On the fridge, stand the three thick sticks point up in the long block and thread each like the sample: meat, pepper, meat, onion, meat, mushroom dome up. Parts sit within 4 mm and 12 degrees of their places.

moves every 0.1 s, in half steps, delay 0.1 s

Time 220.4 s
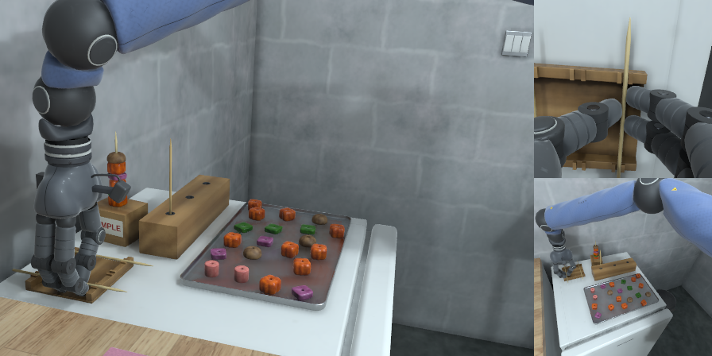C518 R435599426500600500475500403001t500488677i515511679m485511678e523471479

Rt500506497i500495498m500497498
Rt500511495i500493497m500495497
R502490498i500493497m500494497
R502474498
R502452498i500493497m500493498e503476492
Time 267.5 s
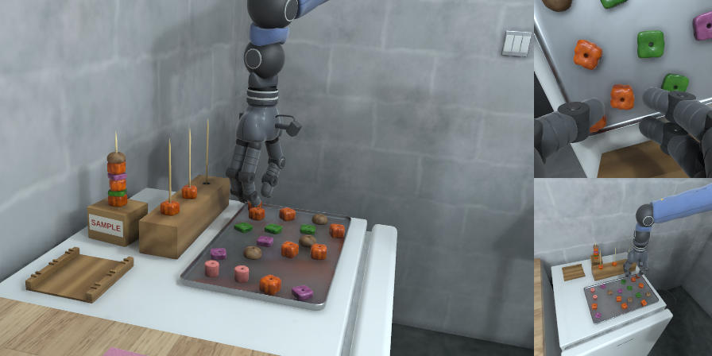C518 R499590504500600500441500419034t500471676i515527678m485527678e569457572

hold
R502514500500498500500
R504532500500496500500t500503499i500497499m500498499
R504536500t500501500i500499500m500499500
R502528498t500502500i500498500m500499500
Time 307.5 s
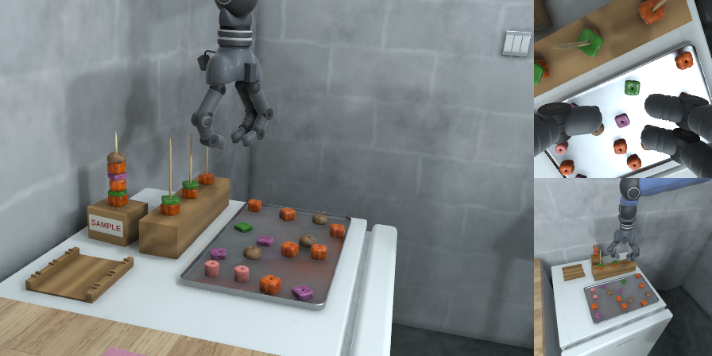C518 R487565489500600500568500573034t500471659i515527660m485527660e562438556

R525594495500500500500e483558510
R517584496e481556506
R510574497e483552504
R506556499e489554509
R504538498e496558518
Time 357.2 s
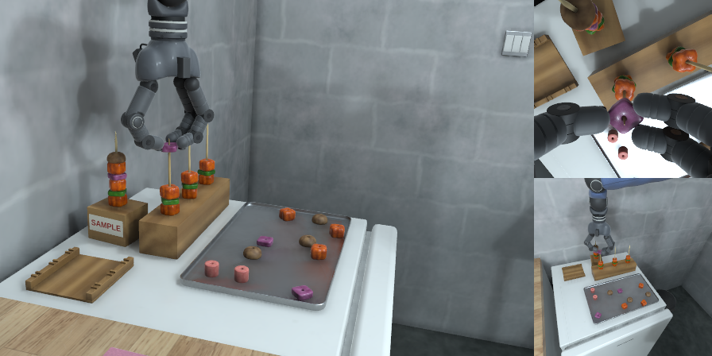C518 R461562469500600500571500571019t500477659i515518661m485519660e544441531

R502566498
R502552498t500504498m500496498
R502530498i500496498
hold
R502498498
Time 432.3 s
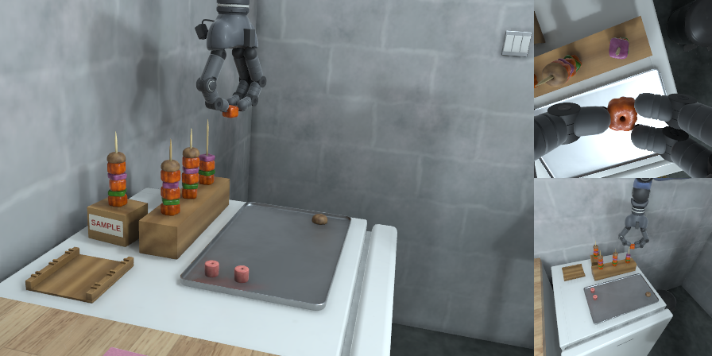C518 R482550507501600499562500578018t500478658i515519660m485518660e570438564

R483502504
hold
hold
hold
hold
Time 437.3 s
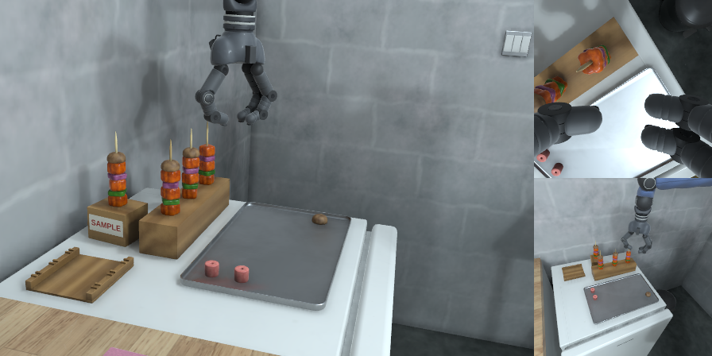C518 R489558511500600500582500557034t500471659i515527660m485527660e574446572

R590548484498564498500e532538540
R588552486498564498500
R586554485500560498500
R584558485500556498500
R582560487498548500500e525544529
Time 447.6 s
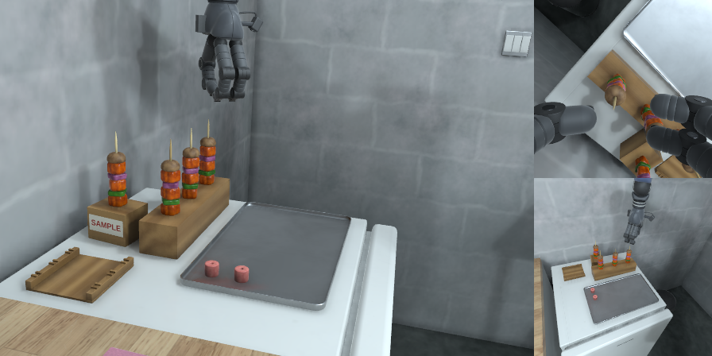C518 R480543512499600500544500410044t500466659i515532660m485532660e573436566

R581462491e553448514
R570478490e546448505
R549488491e530470503
R529494493e513492506
hold
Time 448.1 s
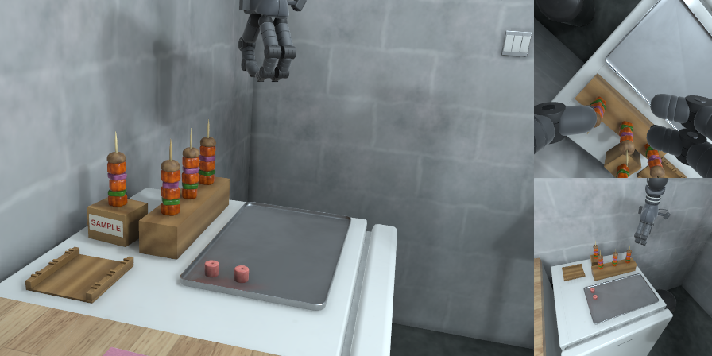C518 R499534510499600500544500410044t500466659i515532660m485532660e586424570

hold
R502498498
hold
hold
hold
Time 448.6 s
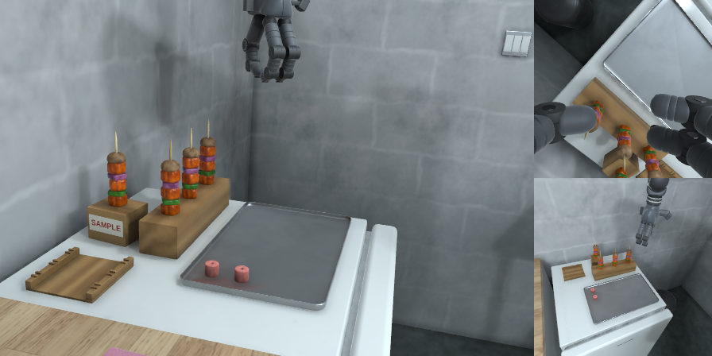C518 R500534510500600500544500410044t500466659i515532660m485532660e587424571

R502496496
hold
hold
hold
hold
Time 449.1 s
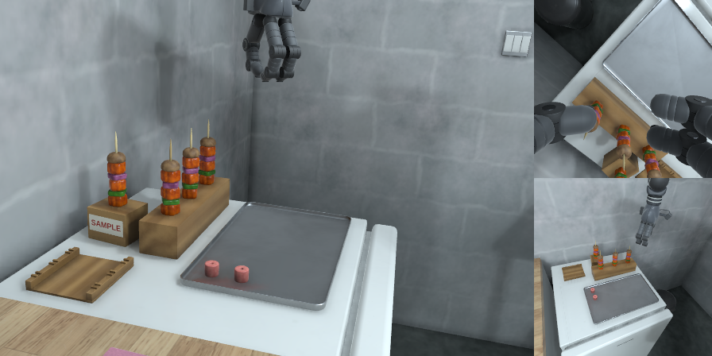C518 R500534510500600500544500410044t500466659i515532660m485532660e587424571

hold
hold
hold
hold
hold
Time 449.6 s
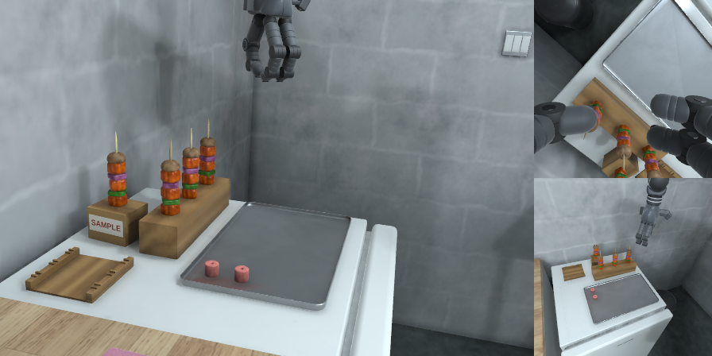C518 R500534510500600500544500410044t500466659i515532660m485532660e587424571

done
